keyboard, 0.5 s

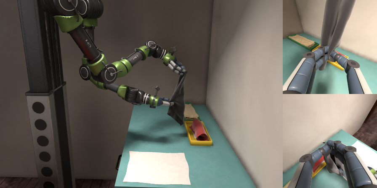R 233 267 1334, 63 56 -55, -66 1 -75, 0, tips 0 -8 146, 12 1 146, -12 2 147. L 169 450 1326, 86 27 44, 46 0 -89, 0, tips 0 7 146, 12 -4 148, -12 -3 147. Base. Camera 1491, 0 28 96, 100 1 0

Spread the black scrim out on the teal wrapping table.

R> d5 f2 s11 i3 q1 j3 L> a9 r8 w15 i1 e7 l1
